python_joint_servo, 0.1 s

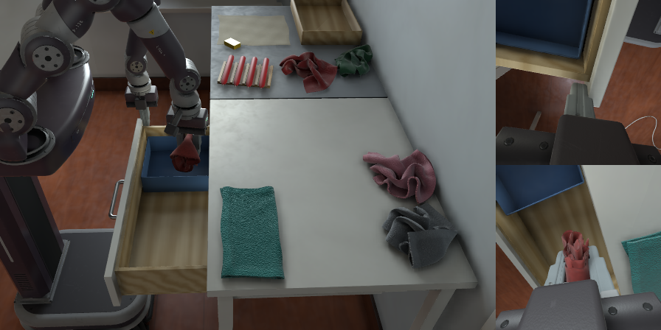R joints -16 42 -9 121 1 26 -64, 418 -82 236, 0 0 -100, 98 -18 -1, 28. L joints 11 28 52 117 0 -18 -101, 252 228 98, 1 0 -100, -100 -1 -1, 0. Torso joints 676. Base. Camera 507 -994 1015, 5 74 -67, 100 -5 2
right.servo_j([-0.287, 0.730, -0.154, 2.113, 0.010, 0.452, -1.117])
right.gripper.move(0.028)
left.servo_j([0.201, 0.485, 0.904, 2.047, 0.005, -0.307, -1.767])
left.gripper.move(0.000)
torso.move(0.676)
base.move(0.000, 0.000, 0.000)

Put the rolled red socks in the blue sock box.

right.servo_j([-0.288, 0.729, -0.154, 2.116, 0.010, 0.452, -1.116])
right.gripper.move(0.027)
left.servo_j([0.210, 0.483, 0.920, 2.062, 0.000, -0.323, -1.770])
